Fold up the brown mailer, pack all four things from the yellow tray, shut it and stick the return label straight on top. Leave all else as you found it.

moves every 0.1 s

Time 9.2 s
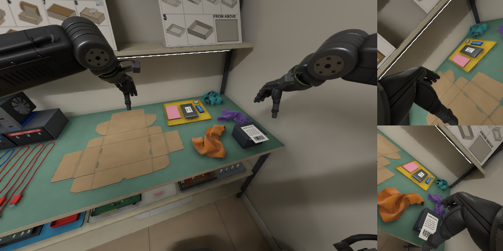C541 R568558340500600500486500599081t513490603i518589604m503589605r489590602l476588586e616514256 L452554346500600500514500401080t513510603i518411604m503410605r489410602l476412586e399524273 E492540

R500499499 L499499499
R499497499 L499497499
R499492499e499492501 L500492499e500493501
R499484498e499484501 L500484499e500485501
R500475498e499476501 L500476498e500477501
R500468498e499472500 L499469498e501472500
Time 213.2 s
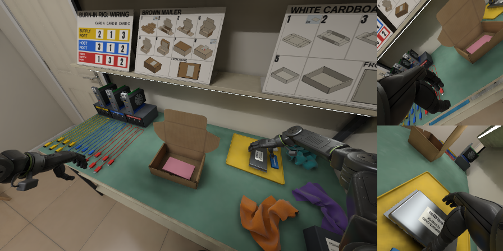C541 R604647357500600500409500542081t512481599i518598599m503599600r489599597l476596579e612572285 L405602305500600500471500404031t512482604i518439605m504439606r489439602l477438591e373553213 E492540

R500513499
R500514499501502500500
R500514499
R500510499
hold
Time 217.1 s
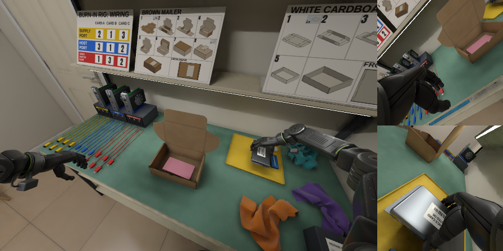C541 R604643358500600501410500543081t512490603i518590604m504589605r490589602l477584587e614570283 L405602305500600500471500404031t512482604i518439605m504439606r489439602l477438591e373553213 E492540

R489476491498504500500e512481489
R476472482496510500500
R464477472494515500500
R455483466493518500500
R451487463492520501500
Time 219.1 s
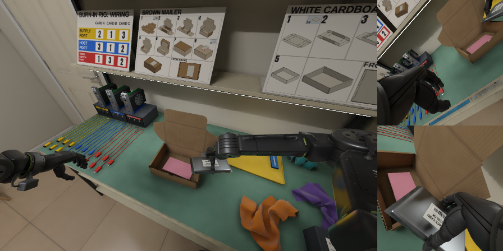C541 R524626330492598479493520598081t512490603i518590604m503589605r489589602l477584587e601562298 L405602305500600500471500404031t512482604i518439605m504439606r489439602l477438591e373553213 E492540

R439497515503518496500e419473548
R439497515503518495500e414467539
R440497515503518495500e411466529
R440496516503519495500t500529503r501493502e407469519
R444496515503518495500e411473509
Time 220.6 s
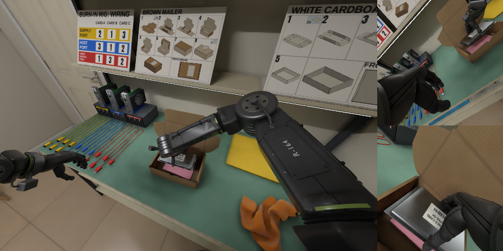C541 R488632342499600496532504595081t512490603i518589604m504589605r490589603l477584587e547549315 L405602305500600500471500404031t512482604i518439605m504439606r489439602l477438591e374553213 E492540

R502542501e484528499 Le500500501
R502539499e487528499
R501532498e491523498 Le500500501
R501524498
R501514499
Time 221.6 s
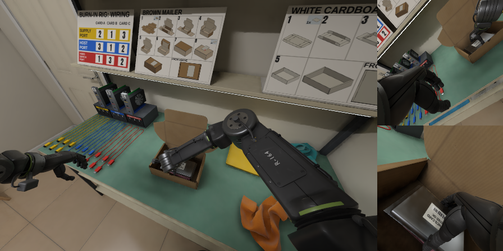C541 R489649342501600500532500595081t512490603i518589604m504589605r490588603l477584587e542561314 L405602305500600500471500404031t512482604i518439605m504439606r489439602l477438591e374553213 E492540

hold
hold
hold
R502499499
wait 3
R502500499t500521504i500488503m500494501r500496501l500499501
Rt500507502i500496501m500498500r500499500l500500501
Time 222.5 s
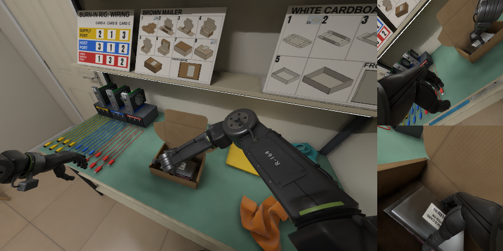C541 R489649342501600500532500595081t513489603i518589604m504588605r489588603l477584587e542561314 L405602305500600500471500404031t512482604i518439605m504439606r489439602l477438591e374553213 E492540

Rt500499500i500501500m500501500r500501500l500501500
Rt500499499i500501499m500501500r500502500l500502498
Rt499499499i500502499m500502500r500502499l500501499
Rt499498499i500503498m500503499r500503499
Rt499496498i500505497m500506497r500505497l500506496
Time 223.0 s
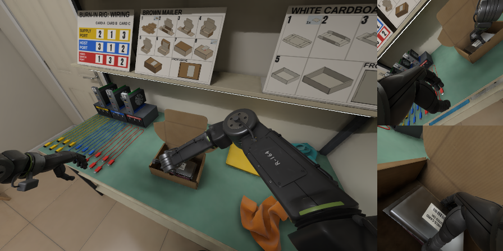C541 R489650342501600500532499595081t513486602i518591603m504591605r489591602l477583588e542561314 L405602305500600500471500404031t512482604i518439605m504439606r489439602l477438591e374553213 E492540

Ri500507495r500505497l499508495
Ri500508494l499507496
Ri500503497r500502499
Ri500499501l500503498
Rt501500500i500497502l500503498
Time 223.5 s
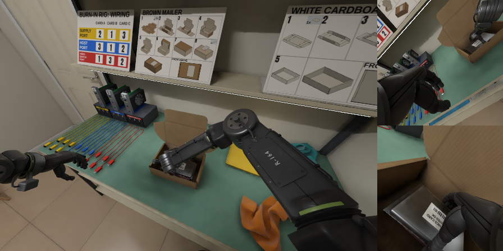C541 R489650342501600500532500595081t512483600i518598599m504596602r489596599l477590584e542561314 L405602305500600500471500404031t512482604i518439605m504439606r489439602l477438591e374553213 E492540

R501497500l500503498
R500486499
R500473498
R500464498e506475502 Le500501501
R501461498e508474501
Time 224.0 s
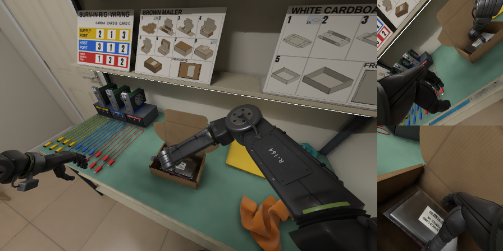C541 R489643342501600500532499595081t513483600i518595601m504596602r489596599l477593582e544556315 L405602305500600500471500404031t512482604i518439605m504439606r489439602l477438591e374553213 E492540

R501460498e507472500
R501461498e506473499
R501472498e505481499
hold
hold
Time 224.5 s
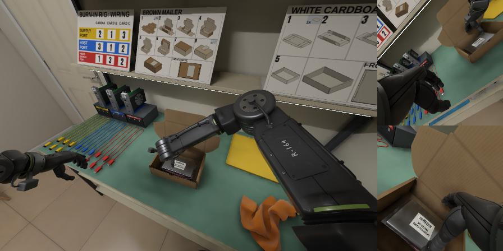C541 R489629341500600500532499595081t513483600i518595601m504596602r489596599l477593582e546547315 L405602305500600500471500404031t512482604i518439605m504439606r489439602l477438591e374553213 E492540

hold
hold
R520499494497497502500t500498498i500503498m500503498r500503498l500502498
R539498488494495504500e541484499
R555497484492493505500i500502499
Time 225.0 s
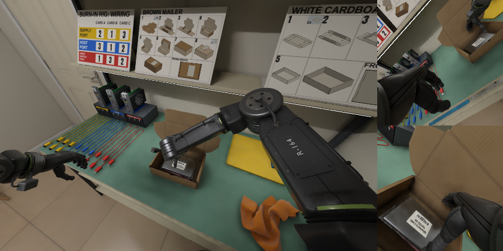C541 R494629340499600498530503595081t513482599i518597599m504598601r489598598l477593582e553545315 L406602305500600500471500404031t512482604i518439605m504439606r489439602l477438591e374553213 E492540

R560496483491492505500t500499500l499503498
R560497482490492505500
R560498482490491505500
R559498482490491505500e577508475
R559497482490492505500e580516467
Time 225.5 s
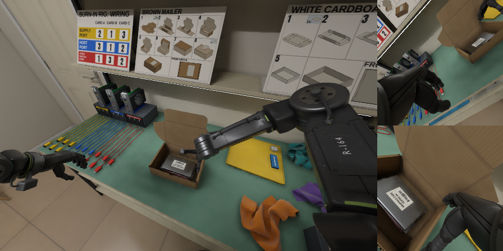C541 R518628333493598484517517597081t513481599i518597599m503599600r489599597l476596580e582541309 L405602305500600500471500404031t512482604i518439605m504439606r489439602l477438591e374553213 E492540

R560497482490492505500e580522458
R561498482490492505500e573523451
R560499484491492504500e565521447
R560499486492493504500e556520444
R560500490494495503500
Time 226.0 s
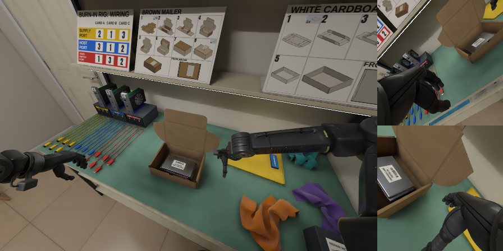C541 R542627326489595470505531595081t513481599i518597599m504599600r489599597l476596580e611550289 L405602305500600500471500404031t512482604i518439605m504439606r489439602l477438591e373553213 E492540

R561501496
R561502502499500500500
R560504508502502498500
R558505514504505497500
R557506518507507496500
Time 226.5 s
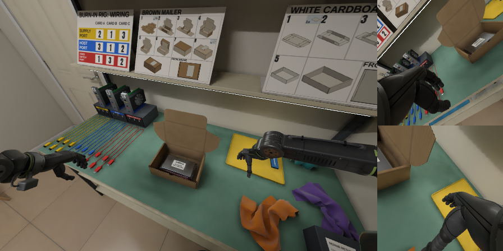C541 R567628327488594469504531595081t513481599i518597599m503599600r489599597l476596580e624555269 L405602305500600500471500404031t512482604i518439605m504439606r489439602l477438591e373553213 E492540

R556506521508508495500
R556507522509508494500
R555507522509508494500
R555507522509509494500
R555507522509509495500
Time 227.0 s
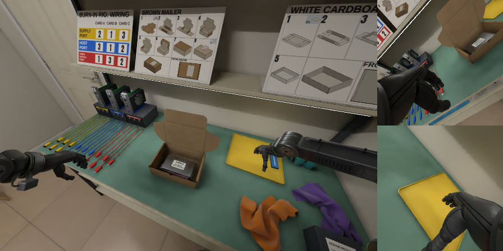C541 R588631336491598480516521596081t513481599i518597599m504599600r489599597l476596580e627557262 L405602305500600500471500404031t512482604i518439605m504439606r489439602l477438591e373553213 E492540

R555507523509509495500
R555506523509509494500
R555506523509509494500
R554506523509509494500
R551506522509508495500
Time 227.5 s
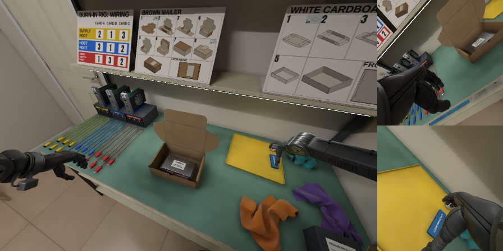C541 R611634346496600493529508595081t513481599i518597599m504599600r489599597l476596580e627558261 L405602305500600500471500404031t512482604i518439605m504439606r489439602l477438591e373553213 E492540

R536504516507506496500
hold
R506500503
hold
hold
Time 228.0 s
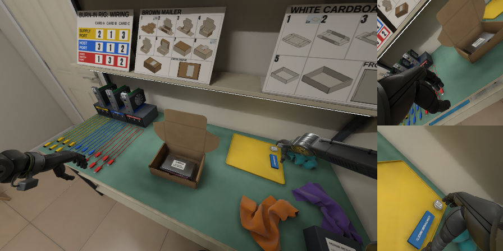C541 R623636351500600500536500593081t513481599i518597599m503599600r489599597l476596580e626558263 L405602305500600500471500404031t512482604i518439605m504439606r489439602l477438591e373553213 E492540

hold
hold
hold
R499499499
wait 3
R500515499500499500500
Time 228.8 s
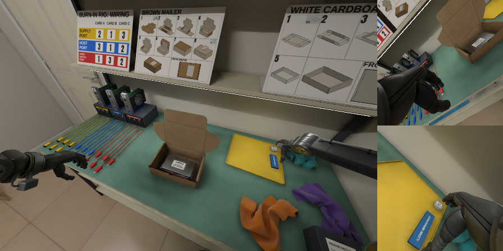C541 R623636351501600500536500593081t513481599i518597599m504599600r489599597l476596580e626558263 L405602305500600500471500404031t512482604i518439605m504439606r489439602l477438591e373553213 E492540

R501530498
R501537498500499501500
R500535499
R500529499
R499525499
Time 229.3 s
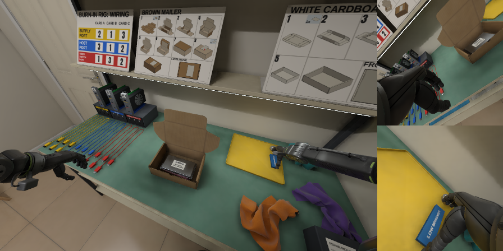C541 R623650351500600500535500594081t513481599i518597599m503599600r489599597l476596580e624561269 L405602305500600500471500404031t512482604i518439605m504439606r489439602l477438591e373553213 E492540

R500516498
hold
hold
hold
hold
Rt500506503i500496503m500495503r500495503l500496503
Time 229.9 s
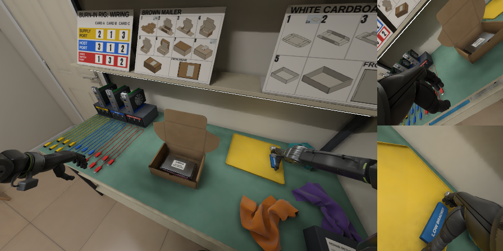C541 R623653351500600500535500594081t513481599i518597599m504599600r489599597l476596580e623562271 L405602305500600500471500404031t512482604i518439605m504439606r489439602l477438591e373553213 E492540

hold
Ri500495503m500495503r500495503l500496503
Rt500504502i500493504m500495503r500495503l500495503
Rt500504502i500493503m500495502r500495502l500496503
Rt500504502m500495502r500495502l500496503
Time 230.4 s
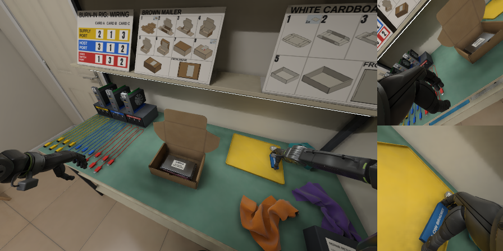C541 R623653351500600500535500594081t513487602i518589604m504590605r489590602l476589585e623562271 L405602305500600500471500404031t512482604i518439605m504439606r489439602l477438591e373553213 E492540

Rt500501500i500499500m500495500r500495501
R500500499m500495500r500494500l500497502
Rm500495500l500497502
Rt500508503i500498501m500500501r500497500l500496502
Rt499517505i500494502m500498501
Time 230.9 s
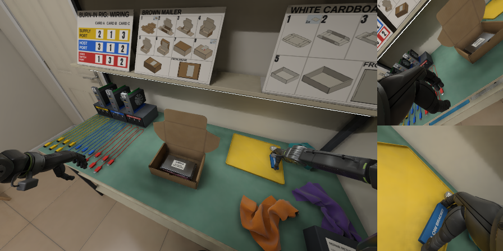C541 R623653351500600500535500594081t513486602i518588605m504586605r489585602l476585588e623562271 L405602305500600500471500404031t512482604i518439605m504439606r489439602l477438591e373553213 E492540

Rt500525505i500490503m500496501r500497501
Rt500525505i499489503m500494501
Rt500525504i499488503m500493500r501497501l500499500
R500500500t500524504m500492500
R500497500
R500492499r501499500
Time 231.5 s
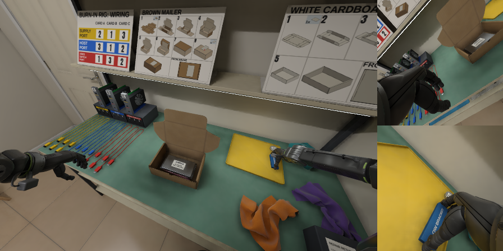C541 R623653351500600500535500594081t513489603i518588605m504587605r489584603l477582588e623562271 L405602306500600500471500404031t512482604i518439605m504439606r489439602l477438591e373553213 E492540

R501485499
R501480499
R500477499
R499477499
R500483499
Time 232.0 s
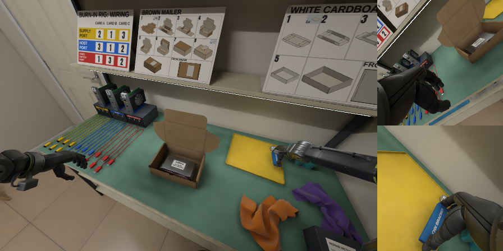C541 R623646351500600500535500594081t513489603i518588605m504587605r489584603l477582588e625560267 L405602305500600500471500404031t512482604i518439605m504439606r489439602l477438591e373553213 E492540

hold
R500496499
hold
hold
hold
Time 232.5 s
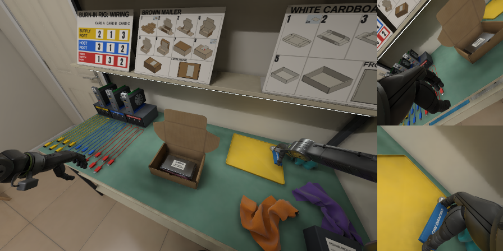C541 R623643351500600500535500594081t513489603i518588605m504587605r489584603l477582588e625560265 L405602305500600500471500404031t512482604i518439605m504439606r489439602l477438591e373553213 E492540

R493487497499499500500
R485476493498497501500
R470473487496495502500t500523504m499493501r502498500
R457479481493493504500
R447486477491492505500
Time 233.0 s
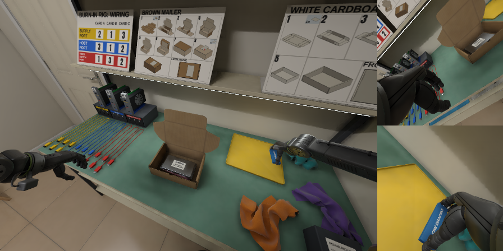C541 R615636348498600496531504595081t513489603i518587605m503587606r489583602l477582588e627558261 L405602305500600500471500404031t512482604i518439605m504439606r489439602l477438591e373553213 E492540

R443490475491491505500
R442491475491491505500
R442491474490491506500
R442491474490491506500
R442491475490491506500
